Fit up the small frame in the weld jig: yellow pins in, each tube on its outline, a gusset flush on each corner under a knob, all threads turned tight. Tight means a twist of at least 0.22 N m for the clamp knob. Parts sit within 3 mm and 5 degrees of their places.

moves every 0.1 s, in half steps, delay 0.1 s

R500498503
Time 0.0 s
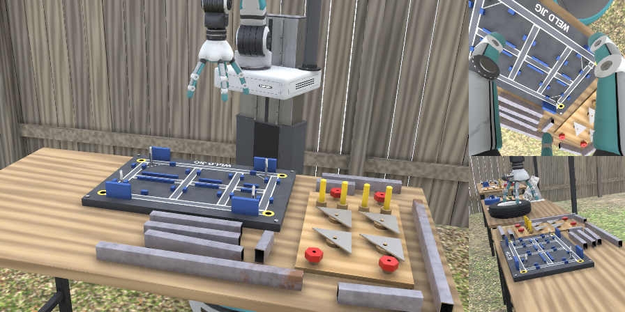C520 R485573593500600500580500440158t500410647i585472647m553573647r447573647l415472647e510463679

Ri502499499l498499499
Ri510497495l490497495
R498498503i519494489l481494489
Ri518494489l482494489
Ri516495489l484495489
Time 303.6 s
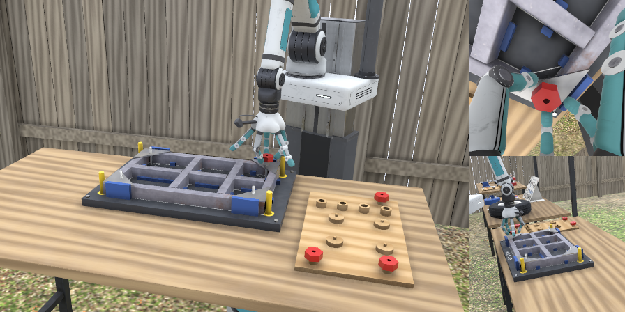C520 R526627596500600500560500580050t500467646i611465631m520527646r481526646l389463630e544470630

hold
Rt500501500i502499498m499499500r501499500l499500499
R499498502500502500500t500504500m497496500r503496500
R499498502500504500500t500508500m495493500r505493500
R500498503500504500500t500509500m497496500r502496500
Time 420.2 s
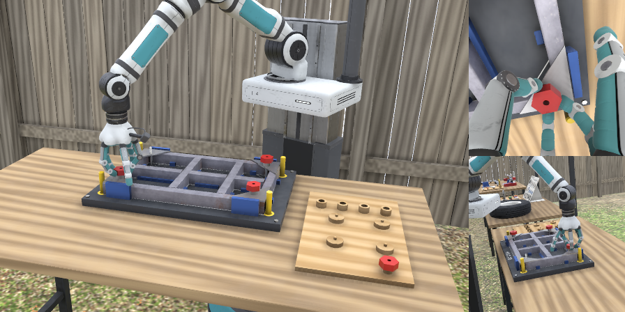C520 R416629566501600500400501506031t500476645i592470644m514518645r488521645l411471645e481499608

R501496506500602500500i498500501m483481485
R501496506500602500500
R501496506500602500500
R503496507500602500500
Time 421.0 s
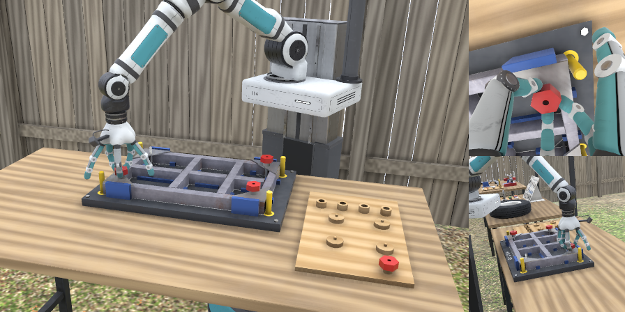C520 R415629566500600499503501600031t500476645i590470645m513518645r487520646l411471645e481499608

R505496503500602500500
R503496502500602500500
R504496501500592500500
R504496501500554500500
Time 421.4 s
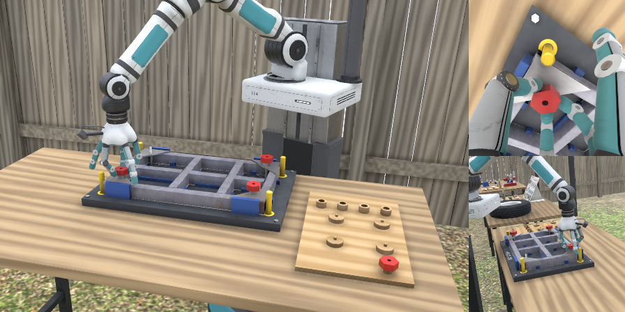C520 R415629567499600499571501571031t500476645i590470645m512518644r486519646l411471645e481499608

R503496500500518500500m486482486r512474483
hold
hold
R503496500500494500500t500521488m490487491r510482489
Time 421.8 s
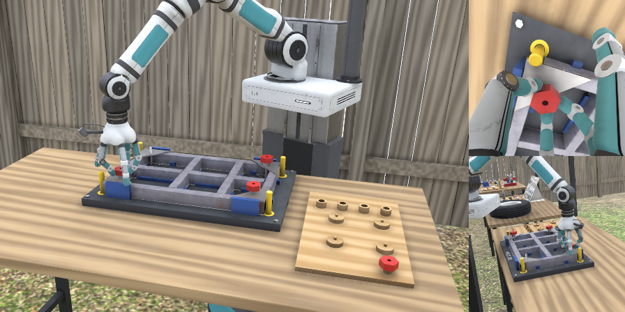C520 R415629567500600499576501564031t500476645i590470645m512518644r486520646l411471645e481499608

R503496500500488500500t500507497m497496498r503494497
R503496500500476500500t500499500m501500500r500500501
R504496501500460500500r499500500
R504498501500432500500m500500499
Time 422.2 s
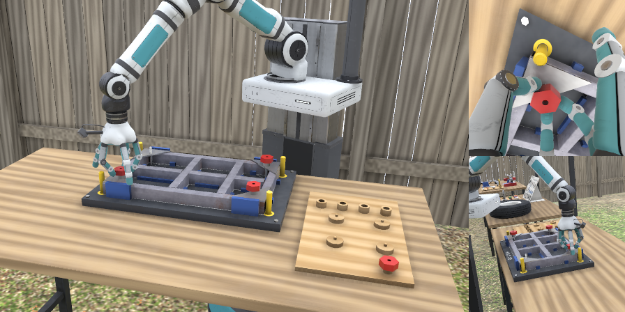C520 R415628567500600499559501581035t500473646i590470645m514519645r485521646l411471645e481499608

R503498500500410500500t500500499m500501499r499500499
R503498500500400500500t500498499i501500499m502503499r498503499l498499499
R503498502500396500500t500495500i509497495m504506501r496506500l490497495
R502498504500398500500t500494500i513496492m506507501l484495491
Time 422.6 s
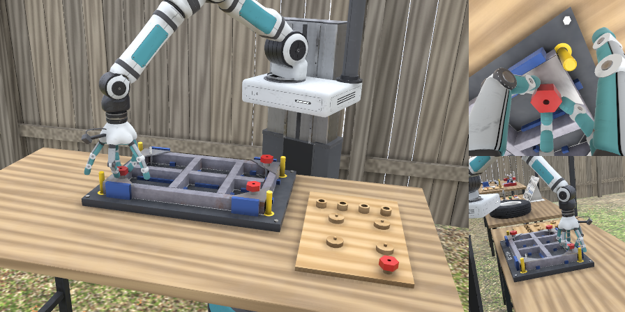C520 R416628566500600500496500600041t500471645i592470644m515522645r483523646l408470644e481499608

R500498503500398500500t500496501i514496491m504505502r498503501l485495490
R500498500500398500500i512496491l488496491
R502498501500398500500i510497492m501500501l491497493
R502498501500398500500i507498494
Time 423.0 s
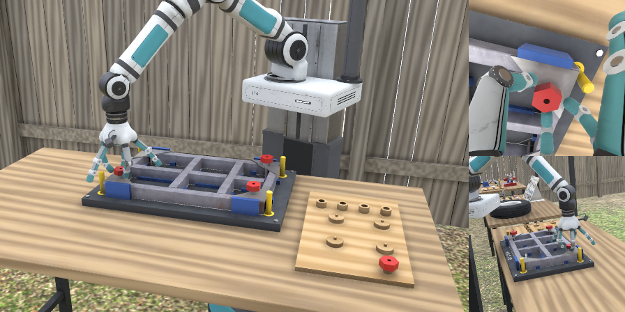C520 R416628567500600500427500569050t500467646i608465633m519527647r481526646l391465632e481499608

R502498501498400499500l497498497
R500498503498400499500i503499498l499499499
R500498503500398500500
R502498501500398500500l497499497
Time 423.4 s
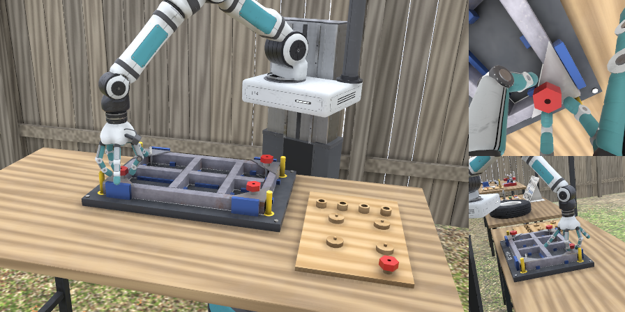C520 R416628567501600500400501498050t500467646i613463629m520527647r481526646l389464631e481499608

R502498501500398500500l498500498
R502498501500398500500l499500499
R500498500500400500500l499500499
R500498500500400500500l498499498
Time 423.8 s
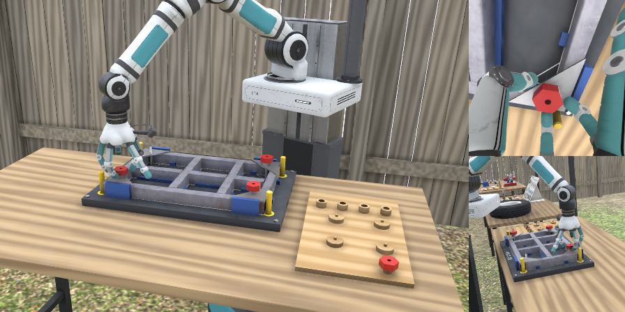C520 R416628567500600501430501429050t500467646i611464631m520527647r481526646l389464631e481499608

R500498503498398499500i502499498
R500498503498398499500
R502498501499398502500l499500499
R502498501499398502500
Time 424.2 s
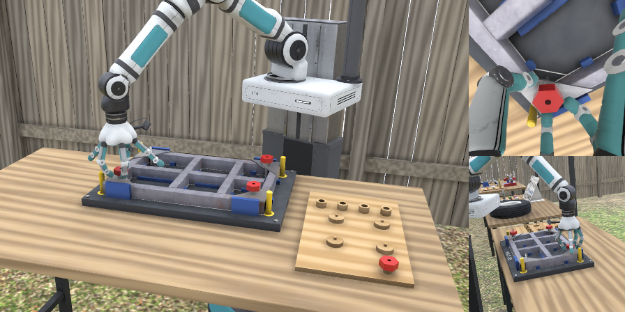C520 R416629567500600500500500400050t500467646i613463629m520527647r481526646l387463629e481499608

R502498501500400500500
R500498503500400500500
R502498501500398500500l498499498
R502498501500398500500
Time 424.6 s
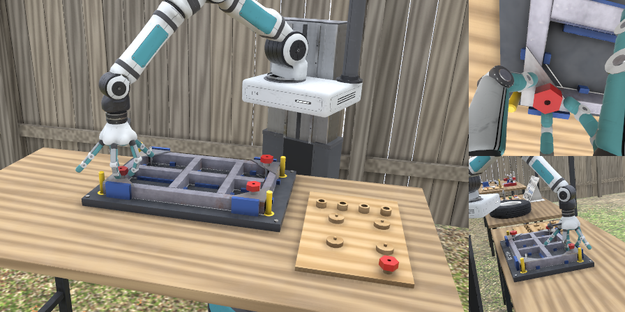C520 R416628567500600500570500428050t500467646i613463629m520527647r481526646l389464631e481499608

R502498501500398500500
R500498503500398500500l500500499
R500498503499400502500
R502498501499400502500
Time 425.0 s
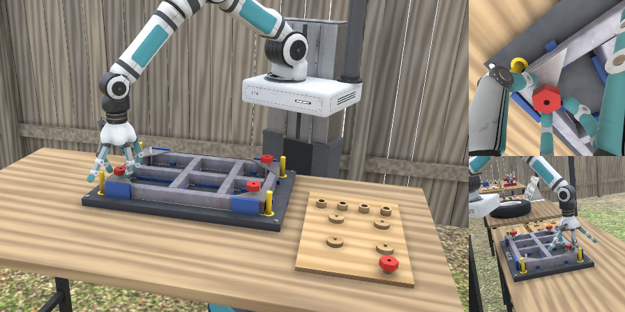C520 R415628567499600500600501498050t500467646i613463629m520527647r481526646l389464631e481499608

R503498502500408500500
R502498501500446500500l498499498
R500498503500482500500l498499498
hold
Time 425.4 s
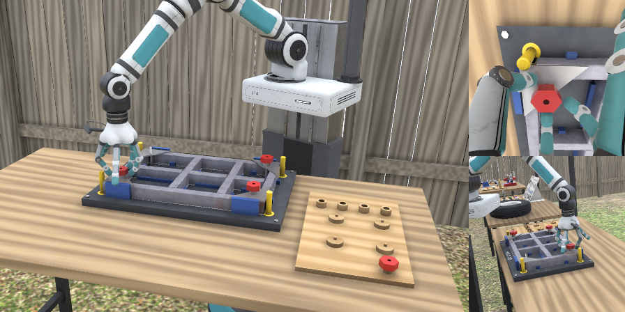C520 R416628567499600500591501541050t500467646i613463629m520527647r481526646l392465633e481499608

Rl496499496
R502498501t500502500m499498500r501499500
R502498501500502500500t500505500m496496500r503496500
R502498501500504500500t500508500m495493500r505493500l496499496
R502498501500506500500t500505500m497496500r503496500
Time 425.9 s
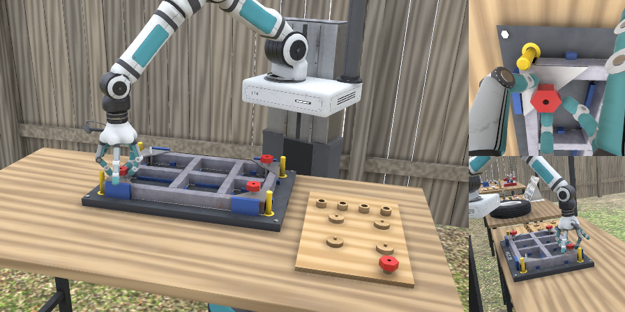C520 R416628567499600500592500539041t500471647i613463629m517523647r483523647l391465633e481499608

R502498501500508500500t500505500m497496500r503496500
R502498501500520500500t500507497i499501501m496495497r503495497
R502498501500538500500t500517491i496501503m491488493r508488493l499500499
R503500502500566500500t500523486i493502506m488484489r512483489l502501502
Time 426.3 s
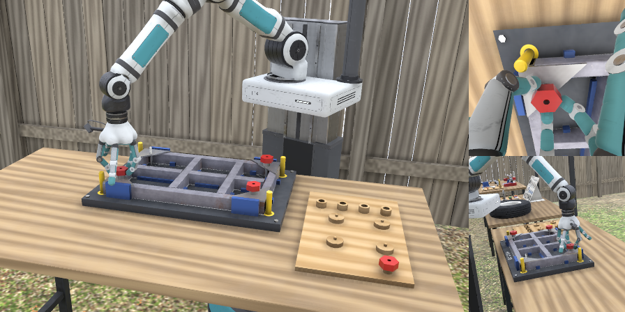C520 R416628566500600500597500523034t500474646i611464630m514520646r486520646l392465633e481499608

R502498501500590500500i494502505l505501504
R502498501500600500500t500524485i494502505m487482488r512481488l505501504
R502496501500602500500t500527483i494502505m486480486r513479486l505501503
R502496501500602500500t500529481i494502504m484478484r514476484l504501503
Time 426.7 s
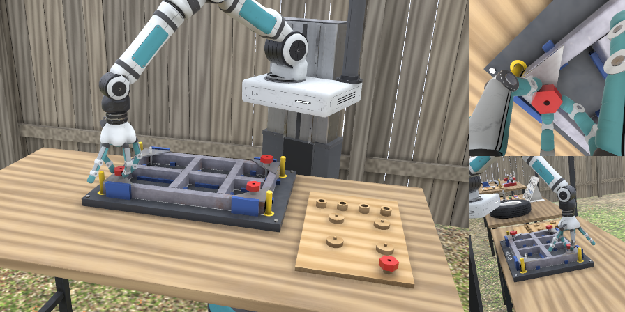C520 R416629567500600501588500453033t500475646i604466636m514519646r487520646l398466638e481499608

R502496501500602500500i494502504l503501502
R502496501499602502500i494502504l504502503
R502496501499602502500i493502504l502501501
R500496503500602500500i493502504l502501501
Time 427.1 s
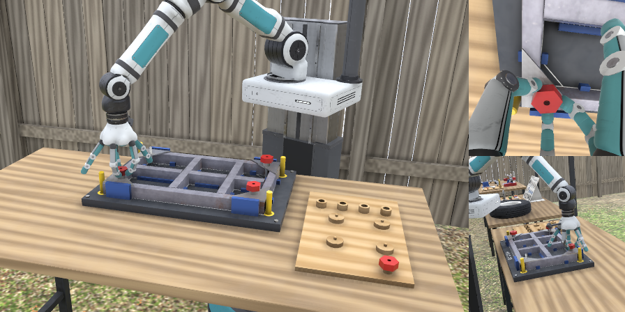C520 R416629567500600500530500405032t500475645i597468641m514519646r487520646l402468641e481499608

R499496502501602498500
R499496502500602500500i496502502l503501502
R499496502502602501500l504501502
R500496503500602500500
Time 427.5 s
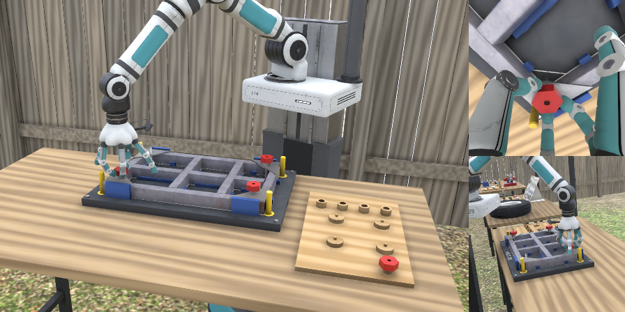C520 R416629566500600501454501411032t500475645i591470644m514519646r487520645l404469642e481499607

R500496503500602500500i498501501r513476484
R500496503500602500500l503501501
R499496504500602500500
R499496504500602500500l503501501
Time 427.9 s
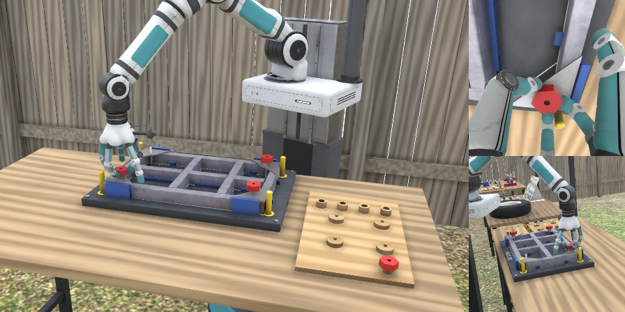C520 R416629566500600500405500469032t500475646i590471645m515519646r487520645l409470644e481499608

R499496504500602500500
R499496504500602500500
R499496504500602500500
R499496504501602498500
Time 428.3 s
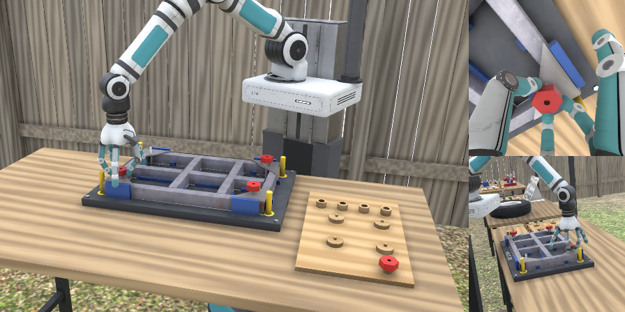C520 R416629566500600499410500544032t500475646i589471645m515518645r488520645l410471645e481499608

R499496504501602498500m482480484r511475484l501500501
R501496506500602500500
R502496504502602501500m480483485r509474484
R504496505500604500500
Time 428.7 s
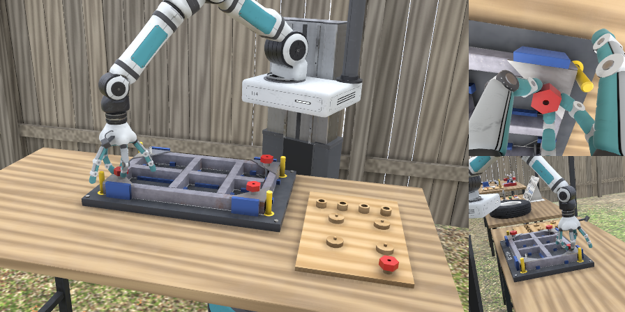C520 R415629566500600500466500594030t500476645i589471645m517514645r490521645l411471645e481499608

R504496505500604500500m478486485r507473484
R504496505500604500500t501527482m477488486r505471484
R505496503500588500500
R505496503500562500500t501527482m476492487r502468483
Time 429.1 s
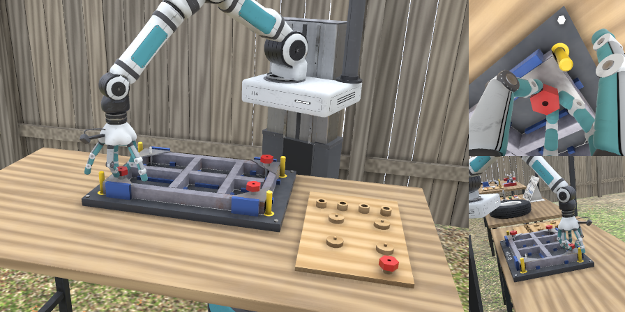C520 R415629566500600499542501591029t500477644i589471645m518510644r495523644l411471645e481499608

R502498501500488500500t501527482m475494487r500467483
Rt502527482
Rt502527482m476493487r501467482
Rt502527483
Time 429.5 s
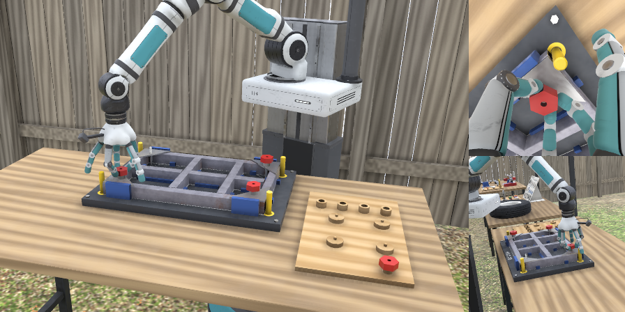C520 R415629567500600499532501595028t500477644i589471645m515513644r490522645l411471645e480499608

Rt502527482m478493488r504467481
Rt501521488m485492491r506474486
Rt500507497m494498498r502491497
R507500500t500499500m500501500r500500501
Rr499500500
Rm499501500r498500500
Rt500500499m499501499
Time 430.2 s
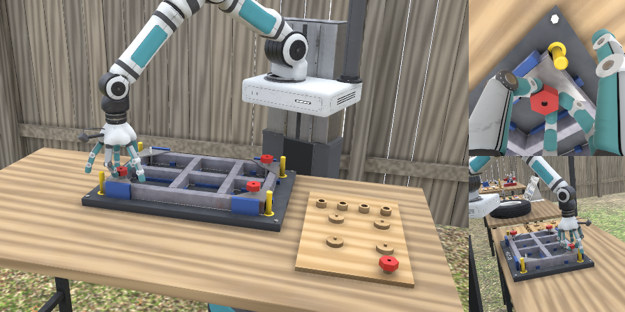C520 R415629567500600499533501595033t500475645i589471645m517514645r491525646l411471645e480499608

R504500501t500498500m500503500r497501500
Rt500491500i508497496m503510500r492504500l492498496
R504496501t500488501i513495492m505515501r490507500l487496492
R502482501t500491502i516495490m504513502r491504501l486496491
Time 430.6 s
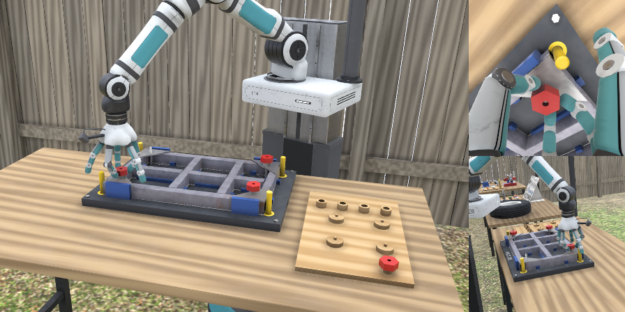C520 R415629566500600499532501595047t500467645i596469642m519522645r484528646l405469642e481499608

R502468501t500497502i513496491m502507502l487496491
R510448497t500500501i511496491m500502501l489497492
R525434489500498500500l491497493
R558446470500492500500i505498496r500499500
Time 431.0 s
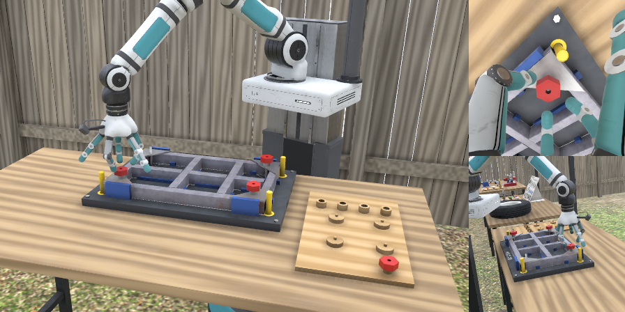C520 R418619565500600499532501595056t500464647i610464632m521529647r479530647l390464632e485493609

R590470453500482500500l497499497
R604484444500470500500
R605488442500462500500
R605490442500454500500l497499497
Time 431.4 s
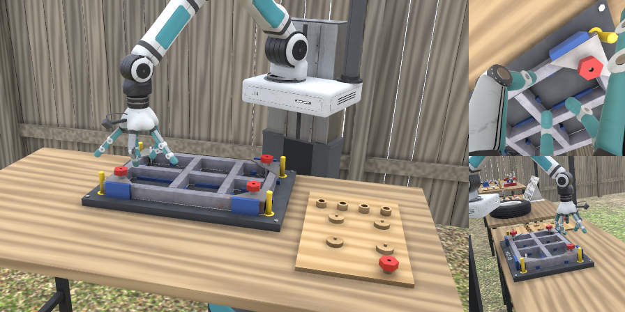C520 R439614553499600499512501599056t500464647i613463629m521529647r479529646l390464632e497485606

R605492445498448499500l497499497
R605494445500448497500l496499496
R605496445501448498500l497499497
R604498444500446500500
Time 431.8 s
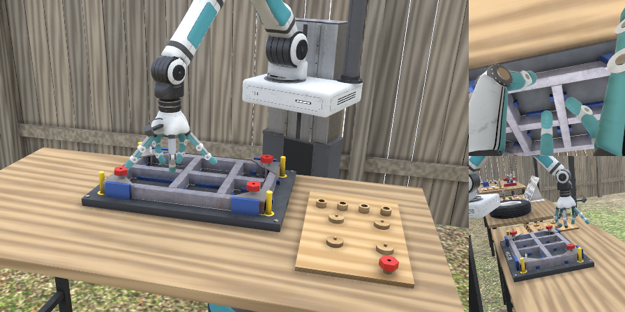C520 R462613540500600499472500596056t500464647i613463629m521529647r479529646l389464631e508482600

R604498444498446499500
R604498444498448499500
R604498444498448499500
R605500445498446499500
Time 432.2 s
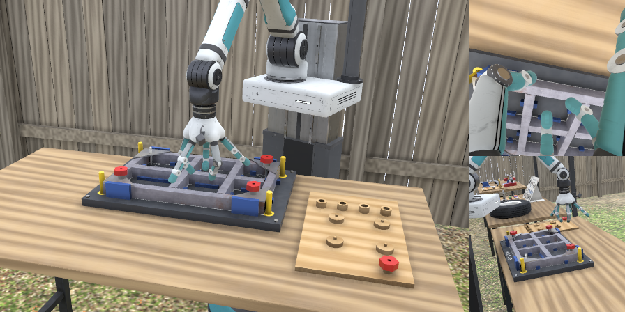C520 R485613527500600499436500577056t500464647i613463629m521529647r479529646l388464630e518481595

R604502447498448499500
R603502445501448498500
R603502445501446498500
R604504444498448499500
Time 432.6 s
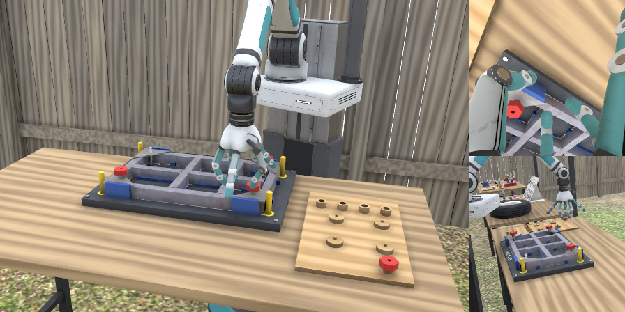C520 R508614514500600500410500544056t500464647i613463629m521529647r479529646l388464630e528484588

R603504445498448499500
R603504445498448499500
R603506445498446499500
R604508444500446500500
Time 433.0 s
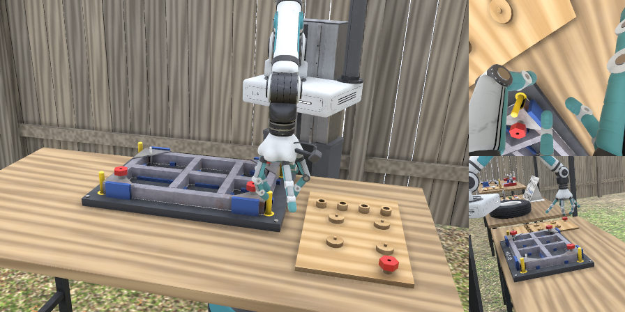C520 R531616501500600500400500505056t500464647i613463629m521529647r479529646l388464630e538489581

R604510444500448500500
R603512445498448499500
R603514445498448499500
R603516445498448499500
